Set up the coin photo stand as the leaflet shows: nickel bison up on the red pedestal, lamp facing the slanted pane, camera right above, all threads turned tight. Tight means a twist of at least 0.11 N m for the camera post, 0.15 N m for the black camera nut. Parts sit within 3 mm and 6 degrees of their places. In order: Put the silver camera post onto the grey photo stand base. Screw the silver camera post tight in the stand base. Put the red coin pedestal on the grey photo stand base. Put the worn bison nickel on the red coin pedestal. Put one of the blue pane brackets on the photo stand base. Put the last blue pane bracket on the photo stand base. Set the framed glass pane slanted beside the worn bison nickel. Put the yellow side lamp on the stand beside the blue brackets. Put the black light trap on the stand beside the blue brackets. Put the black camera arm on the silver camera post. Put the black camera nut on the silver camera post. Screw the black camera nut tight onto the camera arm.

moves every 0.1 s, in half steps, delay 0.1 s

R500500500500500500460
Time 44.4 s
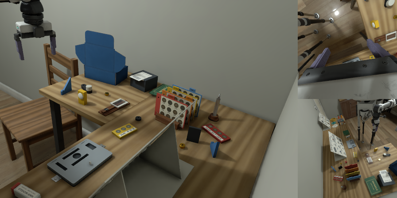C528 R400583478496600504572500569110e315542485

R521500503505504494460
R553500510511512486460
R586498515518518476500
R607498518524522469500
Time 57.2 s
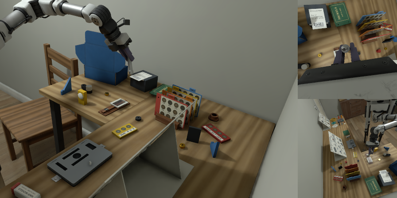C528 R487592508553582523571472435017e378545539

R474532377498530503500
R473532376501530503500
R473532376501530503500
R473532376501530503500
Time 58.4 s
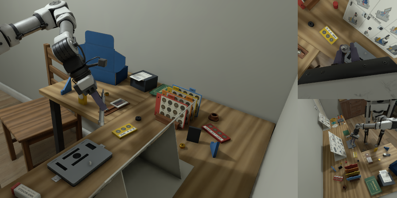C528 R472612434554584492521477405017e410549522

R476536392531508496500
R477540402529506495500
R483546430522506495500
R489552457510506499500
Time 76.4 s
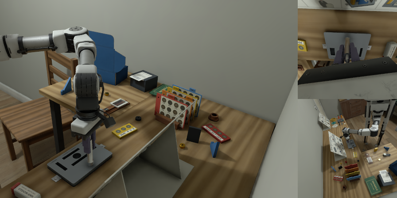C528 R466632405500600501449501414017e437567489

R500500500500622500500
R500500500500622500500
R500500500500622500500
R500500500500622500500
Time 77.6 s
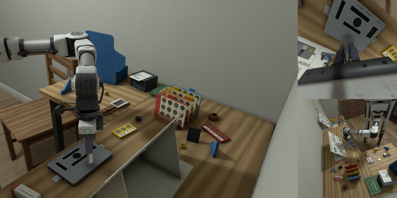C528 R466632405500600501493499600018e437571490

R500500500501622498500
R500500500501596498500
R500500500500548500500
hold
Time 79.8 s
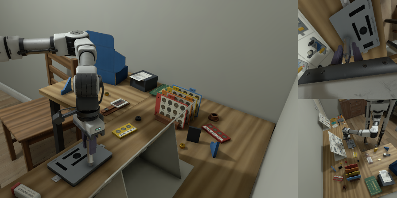C528 R466632405500600501425499566027e437570489

R500500500500378500500
R500500500500378500500
R500498500500378500500
R500500500500378500500
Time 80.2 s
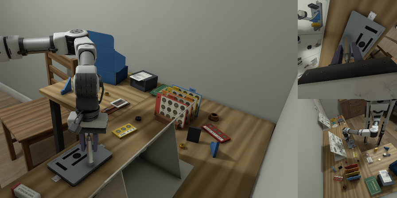C528 R466632405500600501401500484027e437568489

R500500500500378500500e500498500
R500500500500378500500
R500500500498378499500
R500500500500378500500
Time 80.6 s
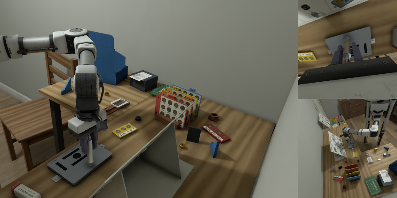C528 R466632405500600501450501413027e437567489

R500500500500378500500
R500500500500386500473
R500500500500428500500
R500500500500472500500
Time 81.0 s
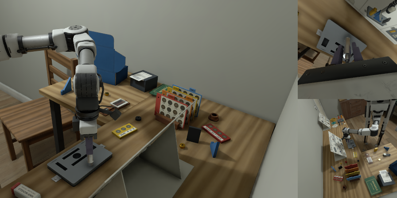C528 R466632405500600501533501406027e436565489

hold
hold
hold
R500500500500508500500
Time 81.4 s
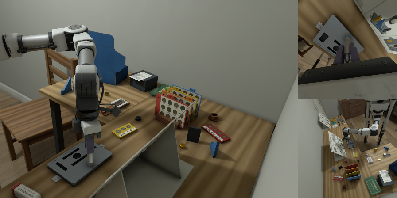C528 R466632405500600501545501411018e436564489

R500500500500550500500
R500500500500594500500
R500500500500616500500
R500500500500622500500
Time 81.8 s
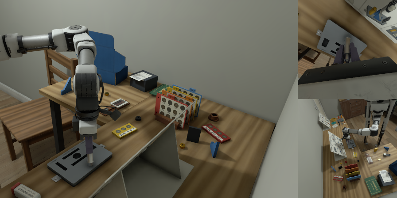C528 R466632405500600501512501401017e436565489

R500500500500622500500
R500500500500622500500
R500500500500622500500
R500500500500622500500e501516503
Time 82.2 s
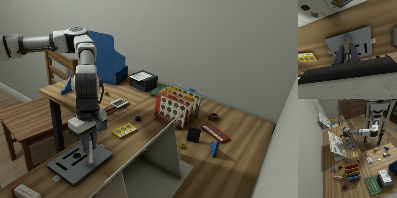C528 R466632405500600501431501427017e437567489

R500500500500622500500
R500500500500622500500
R500500500500622500500
R500500500500622500500
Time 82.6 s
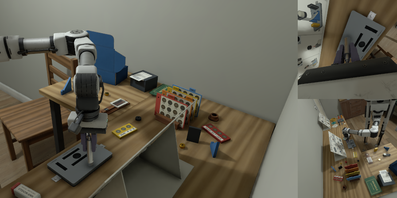C528 R466632405500600501400500507017e437569490

R500500500500622500500
R500500500500622500500
R500500500501622498500
R500500500501622498500
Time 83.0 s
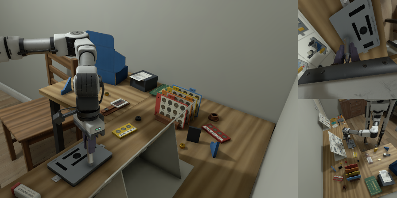C528 R466632405500600501442499581017e437570490

R500500500500622500500
R500500500500622500500
R500500500501622498500
R500500500500614500500e501510498
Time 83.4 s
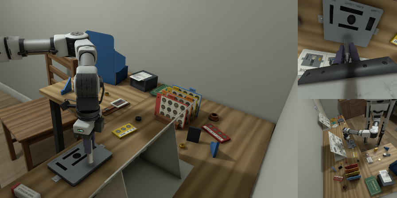C528 R466632405500600501537499593017e437571490

R500500500500572500500
R500500500500528500500
hold
hold
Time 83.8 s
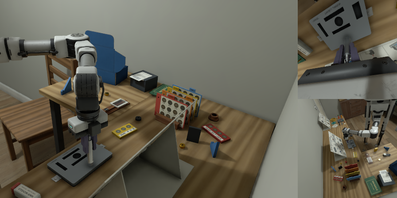C528 R466632405500600501572499569017e437572490

R500500500500500500510
hold
hold
hold
R500500500500492500500
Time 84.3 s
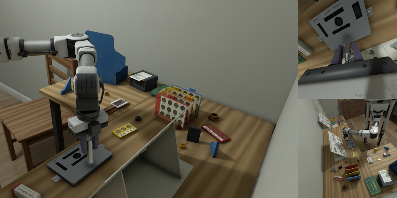C528 R466632405500600501573499569027e437572490

R500500500500450500500
R500500500500406500500
R500500500500384500500
R500500500500380500500
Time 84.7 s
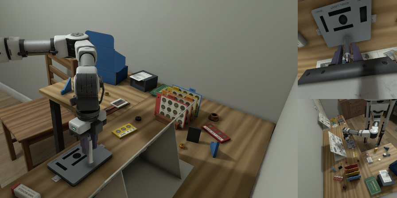C528 R466632405500600501535499594027e437571489

R500500500500378500500
R500500500500378500500e500498500
R500500500500378500500
R500500500500378500500
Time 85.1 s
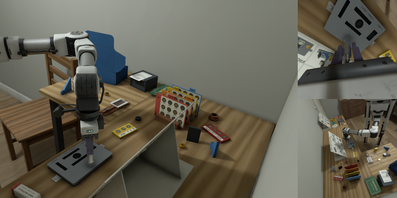C528 R466632405500600501460499592027e437570489

R500500500500378500500
R500500500498378499500e500500500
R500500500498378499500
R500500500500378500500
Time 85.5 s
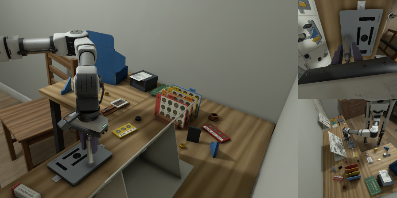C528 R466632405500600501404500527027e437570489

R500500500500378500500
R500500500500378500500
R499500502500378500500
R500500500500378500500
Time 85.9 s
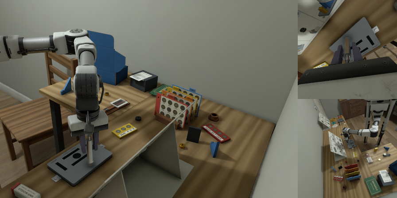C528 R466632405500600501425501434027e437567489

R500500500500378500500
R500500500500378500500e499496502
R500500500500380500500
R500500500500388500473
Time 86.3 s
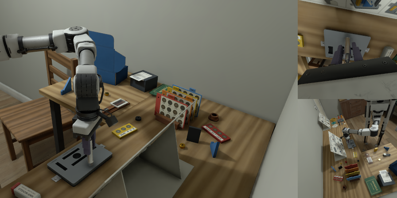C528 R466632405500600501503501400027e437566489

R500500500500428500500
R498500499500470500500
hold
R500500500
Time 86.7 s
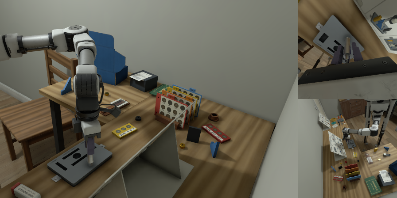C528 R466632405500600501545501411027e436565489

hold
R500500500500510500500
R500500500500550500500
R500500500500594500500
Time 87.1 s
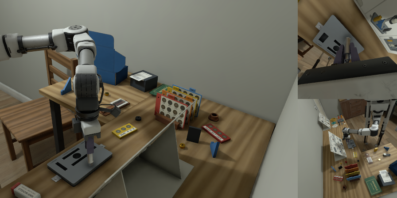C528 R466632405500600501543501410017e436565489

R500500500500616500500
R500500500500620500500
R500500500500622500500
R500500500500622500500
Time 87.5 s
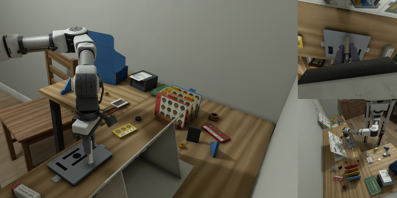C528 R466632405500600501459501409017e437567489

R501500498500622500500
R501500498500622500500
R500500500500622500500e501516503
R500500500500622500500
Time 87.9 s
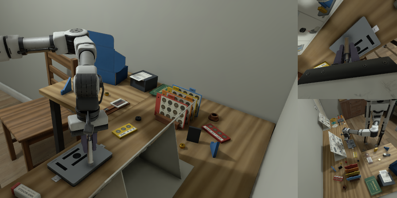C528 R466632405500600501407500463017e437568489

R500500500500622500500
R501500498500622500500
R501500498500622500500
R500500500500622500500
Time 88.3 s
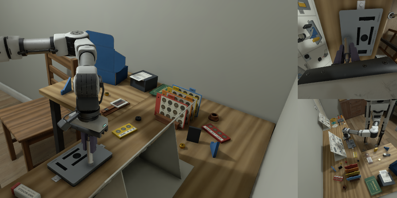C528 R466633405500600501419499558017e437570490

R500500500500622500500
R500500500500622500500
R500500500500622500500
R500500500500622500500
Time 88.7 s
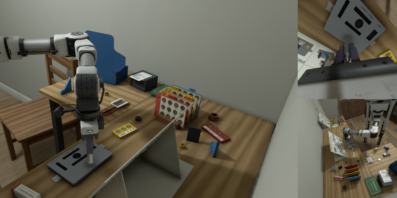C528 R466633405500600501482499598017e437571490

R500500500501622498500
R500500500501614498500
R500500500500574500500
hold
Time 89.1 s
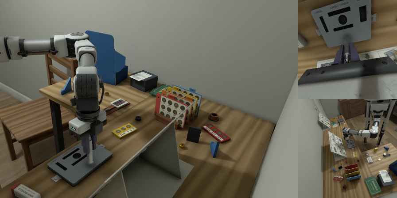C528 R466633405500600501569499573017e437572490

hold
hold
R500500500500500500510
hold
hold
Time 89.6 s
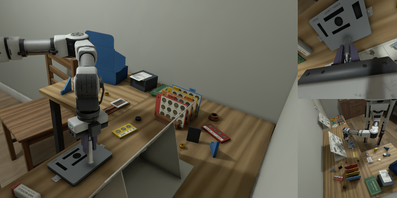C528 R466633405500600501572499569017e437572489

hold
hold
hold
R500500500500474500500e500504500
R500500500500426500500
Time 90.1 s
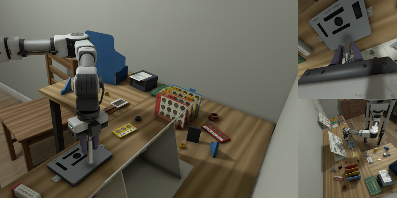C528 R466633405500600501572499569027e437572490

R500500500500390500500
R500500500500378500500
R500500500500376500500e500498500
R500500500500376500500
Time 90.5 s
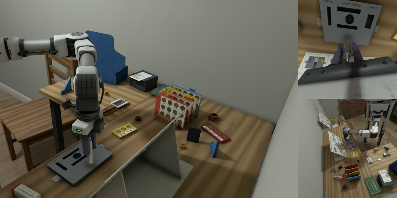C528 R466633405500600501502499600027e437571489

R500500500500376500500
R500500500500376500500
R500500500500376500500e500498500
R500500500498376499500
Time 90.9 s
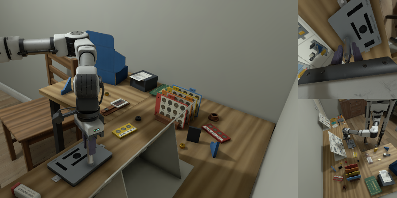C528 R466633405500600501423499564027e437570489

R500500500498376499500
R500498500500376500500
R500500500500376500500
R500500500500376500500e500496500
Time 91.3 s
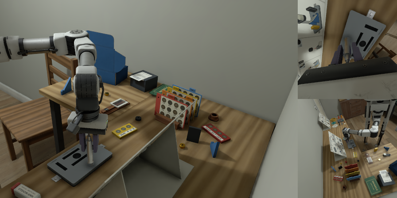C528 R466632405500600501400500491027e437569489

R499500502500376500500
R500500500500376500500
R500502500500376500500
R500500500500376500500
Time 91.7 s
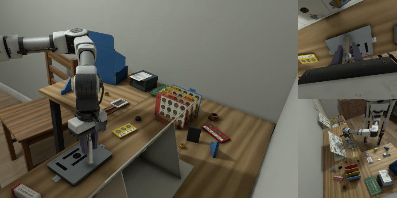C528 R466633405500600501455501411027e437567489

R500500500498402499473
R500500500500450500500
R500500500500486500500
hold
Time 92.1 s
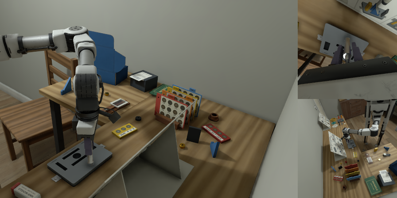C528 R466633405500600501509501400027e437565489

hold
hold
R500500500500528500500
R500500500500574500500e501512503
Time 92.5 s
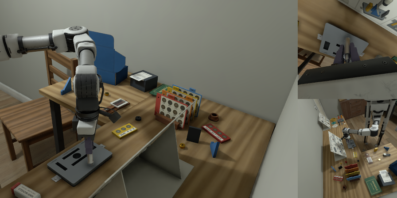C528 R466633405500600501509501400018e436565489

R500500500500608500500
R500500500500620500500
R500500500500622500500
R500500500500622500500
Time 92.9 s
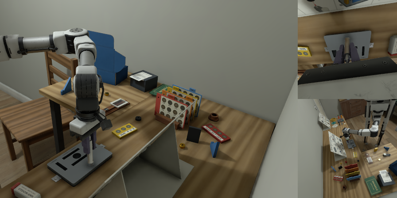C528 R466633405500600501445501416017e437568489

R500500500500622500500
R500500500501622498500
R500500500501622498500
R500500500500622500500e501510498
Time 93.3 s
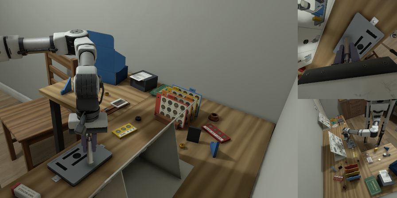C528 R466633405500600501400500500018e437569490

R500500500501622498500
R500500500501622498500
R500500500501622498500
R500500500501622498500
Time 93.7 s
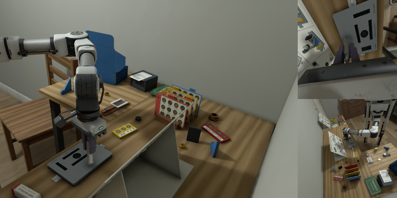C528 R466633405500600501428499570018e437570490

R502500501501622498500
R502500501501622498500
R500500500501622498500
R500500500500622500500
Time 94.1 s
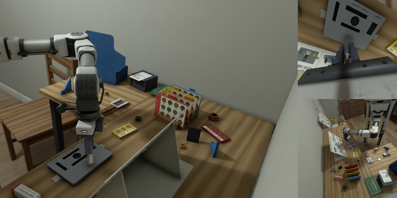C528 R466633405500600501508499600018e437571490

R500500500500596500500e501508498
R500500500502550501500
R500500500500516500500
hold
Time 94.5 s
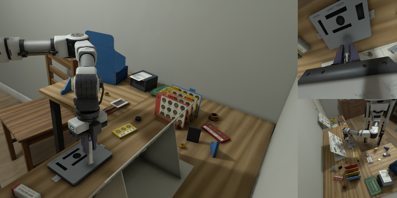C528 R466633405500600501566499575018e437572490

hold
R500500500500502500512
hold
hold
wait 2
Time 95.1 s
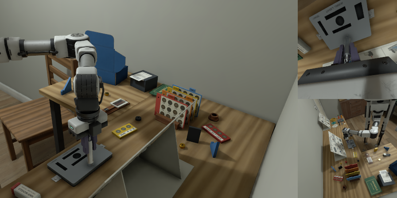C528 R466633405500600501567499574024e437572490

hold
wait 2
R500466500
R501430503500498500531
R510408511501494498500
